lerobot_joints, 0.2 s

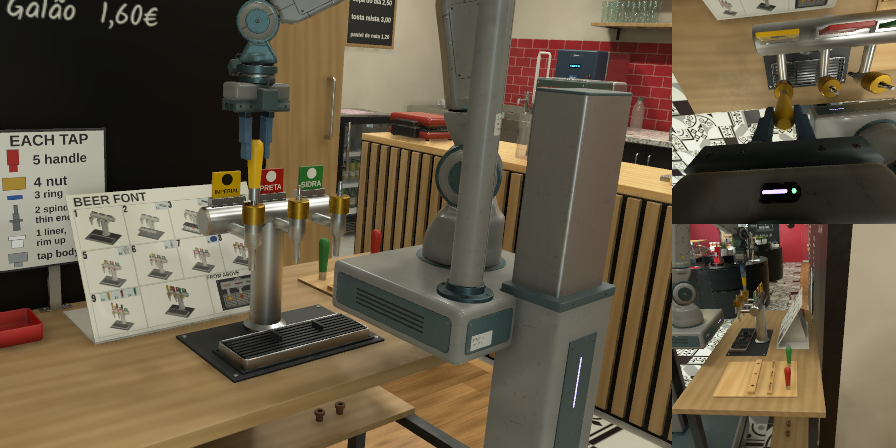R joints -35 4 18 115 -1 62 55, 297 307 395, -1 0 -100, -2 -100 0, 27. Torso joints 568. Base. Camera -740 994 581, 74 -63 -24, -64 -77 6
{"j1.pos": -35.2, "j2.pos": 4.3, "j3.pos": 17.8, "j4.pos": 114.7, "j5.pos": -1.1, "j6.pos": 61.6, "j7.pos": 54.8, "grip.pos": 25, "t1.pos": 567.6, "forward.pos": 0.0, "left.pos": 0.0, "turn_left.pos": 0.0}

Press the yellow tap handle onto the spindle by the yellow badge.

{"j1.pos": -35.3, "j2.pos": 4.9, "j3.pos": 17.8, "j4.pos": 115.2, "j5.pos": -1.7, "j6.pos": 60.7, "j7.pos": 55.2, "grip.pos": 0, "t1.pos": 567.2, "forward.pos": 0.0, "left.pos": 0.0, "turn_left.pos": 0.0}
